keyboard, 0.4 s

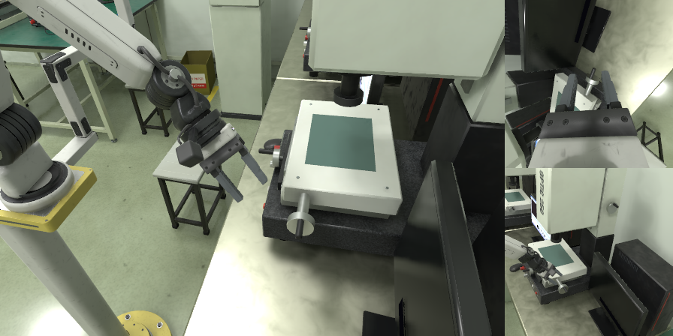R -22 359 367, 58 72 -38, -81 52 -26, 37. Camera 755, -3 66 75, 100 4 0

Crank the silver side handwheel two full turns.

> d31 f52 w13 i15 q1 l4
